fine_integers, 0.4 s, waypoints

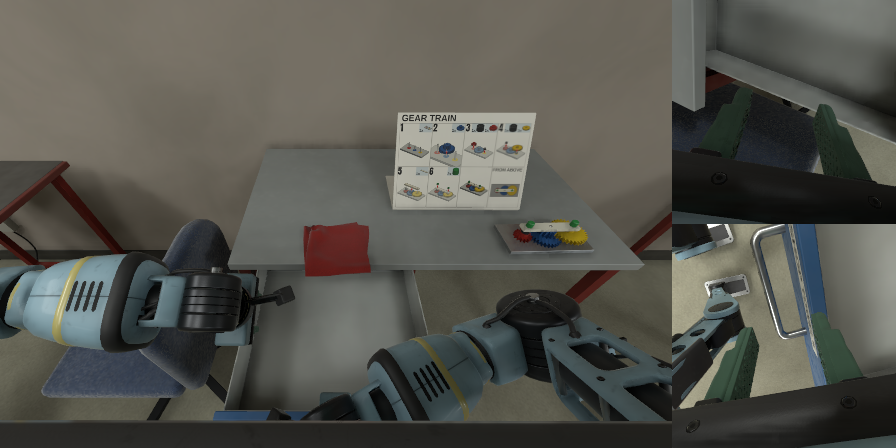R 197 3 822, 13 1 -99, 99 -1 13, 45. L 387 164 907, 41 0 -91, -91 1 -41, 52. Base. Head 0 45. Camera 117 0 1428, 71 0 -71, 0 -100 0
19721,275,82234,21646,21502,1603,4490,38724,16404,90672,-19782,19937,-4187,5159,0,0,0,11,7865

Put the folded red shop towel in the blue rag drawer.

30534,-2341,84701,20686,20550,3207,5459,43712,12647,89903,-19284,19410,-5000,5858,5,-2,0,14,7865
